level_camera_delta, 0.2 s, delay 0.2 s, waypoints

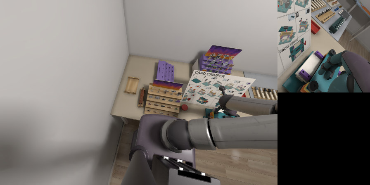R 587 725 203, 0 100 1, 100 0 -4, 31, tips 15 24 124, 24 69 125, 7 70 125, -10 40 66, -21 39 60. Base. Camera 881, 0 90 43, 100 0 0

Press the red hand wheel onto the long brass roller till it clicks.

R500483500500500500501t500500500i500500500m499500500r500500500l500501499 B500500500
